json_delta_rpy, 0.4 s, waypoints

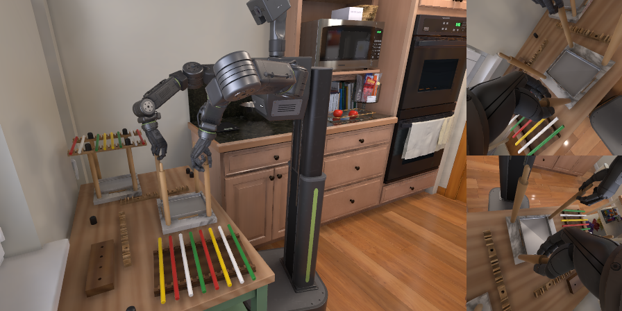R 557 -8 237, 26 -24 -94, -70 62 -35, 16, tips 12 22 104, 20 49 105, 5 52 105, -8 34 51, -18 34 46. L 368 159 237, -34 -1 -94, -94 -3 34, 16, tips 13 -25 104, 20 -53 106, 5 -54 105, -8 -34 49, -18 -34 44. Base. Camera 417 1066 614, -16 -92 -35, -98 17 -2

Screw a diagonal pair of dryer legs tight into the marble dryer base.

{"right": {"position": {"x": 2.2, "y": -0.5, "z": -0.7}, "rotation": {"roll": 0.6, "pitch": -0.1, "yaw": -60.6}, "grip": 0.01, "thumb": {"thumb_x": 1.9, "thumb_y": 14.9, "thumb_z": -4.1}, "index": {"index_x": -1.0, "index_y": -5.1, "index_z": -2.1}, "middle": {"middle_x": -0.3, "middle_y": -8.5, "middle_z": -3.4}, "ring": {"ring_x": 0.0, "ring_y": 0.5, "ring_z": -2.0}, "little": {"little_x": -0.1, "little_y": 1.1, "little_z": -2.7}}, "left": {"position": {"x": -0.8, "y": -1.5, "z": -0.5}, "rotation": {"roll": 0.1, "pitch": 0.1, "yaw": -60.8}, "grip": 0.01, "thumb": {"thumb_x": 0.6, "thumb_y": -14.5, "thumb_z": -4.5}, "index": {"index_x": -1.4, "index_y": 8.6, "index_z": -3.1}, "middle": {"middle_x": 0.0, "middle_y": 7.5, "middle_z": -3.0}, "ring": {"ring_x": 0.0, "ring_y": -0.5, "ring_z": -1.1}, "little": {"little_x": 0.1, "little_y": -0.8, "little_z": -0.9}}, "base": {"forward": 0.1, "left": -0.1, "turn_left": 0.0}}
